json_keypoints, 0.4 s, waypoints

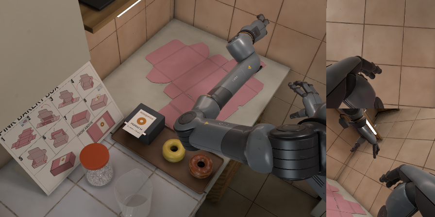R 350 -182 1057, 76 -14 -64, 58 -30 76, 96, tips 17 -13 122, 29 106 123, 6 107 125, -18 107 121. L 622 -162 1189, 75 -31 -59, 12 93 -34, 96, tips 17 13 122, 29 -106 123, 6 -107 125, -18 -107 121. Base. Camera -93 639 1995, 54 -32 -78, -50 -86 1
{"right": {"points": [258.9, -165.7, 1134.1, 316.0, -164.8, 1013.6, 383.5, -199.7, 1101.2], "thumb": [16.9, -12.7, 121.9], "index": [29.1, 106.0, 123.5], "middle": [5.6, 107.0, 124.6], "ring": [-18.0, 106.8, 121.1]}, "left": {"points": [532.5, -124.2, 1259.3, 629.1, -107.8, 1168.9, 614.9, -215.9, 1208.7], "thumb": [17.0, 12.7, 122.0], "index": [29.1, -106.0, 123.5], "middle": [5.6, -106.9, 124.6], "ring": [-18.0, -107.0, 121.0]}, "base": [0.0, 0.0, 0.000]}

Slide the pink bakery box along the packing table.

{"right": {"points": [258.9, -165.6, 1134.0, 315.9, -164.6, 1013.6, 383.5, -199.5, 1101.1], "index": [29.1, 105.9, 123.5]}, "left": {"points": [567.1, -92.7, 1214.9, 591.9, -91.4, 1083.9, 633.1, -182.9, 1142.2], "thumb": [16.8, 12.6, 122.0]}, "base": [-0.1, 0.0, 0.000]}
